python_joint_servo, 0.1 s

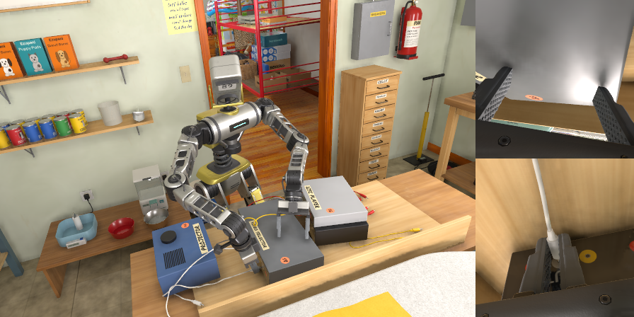R joints 71 49 -76 58 -88 76 121, 558 -363 53, 11 23 -97, -91 42 0, 11. L joints 70 -10 -75 50 -120 49 5, 580 -188 99, 40 -54 -74, 80 60 0, 88. Torso joints 397. Base. Camera 1170 -863 897, -70 55 -47, 65 75 -10
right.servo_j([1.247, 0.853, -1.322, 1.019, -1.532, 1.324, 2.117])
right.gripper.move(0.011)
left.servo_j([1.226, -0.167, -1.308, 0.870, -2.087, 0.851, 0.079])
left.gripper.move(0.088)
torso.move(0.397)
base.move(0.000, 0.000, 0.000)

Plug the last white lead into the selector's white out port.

right.servo_j([1.249, 0.831, -1.322, 1.003, -1.533, 1.322, 2.122])
right.gripper.move(0.000)
left.servo_j([1.216, -0.187, -1.312, 0.823, -2.074, 0.845, 0.050])
base.move(0.000, 0.000, 0.001)
